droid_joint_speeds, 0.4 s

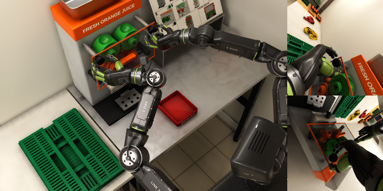R joints 140 27 -126 72 -50 24 66, 685 -121 406, 100 0 1, 0 85 -53, 46, tips 15 17 124, 24 78 125, 6 77 125, -10 41 60, -22 40 55. L joints 94 6 -56 71 -11 -101 153, 682 135 407, 100 1 1, 1 -99 13, 45, tips 15 -17 124, 24 -76 125, 6 -78 125, -10 -41 61, -21 -39 55. Torso joints 307. Base. Camera -82 515 1305, 48 -36 -80, -62 -78 -2

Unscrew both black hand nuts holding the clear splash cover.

[-0.53, 0.44, 0.44, 0.49, 0.50, -1.43, 0.56, 0.52, 0.000, 0.000, 0.000, -0.002, -0.003, 0.000, 0.000, 0.000, 0.000, 0.000, 0.001, 0.006, -0.001, -0.001, 0.006, 0.10, 0.58, -0.89, 0.51, -0.40, 0.59, -0.98, 0.53, 0.000, 0.000, 0.000, 0.000, 0.000, 0.000, 0.000, 0.002, 0.000, 0.000, 0.000, 0.003, -0.001, 0.001, 0.003, 0.002, 0.000, 0.000, 0.000]
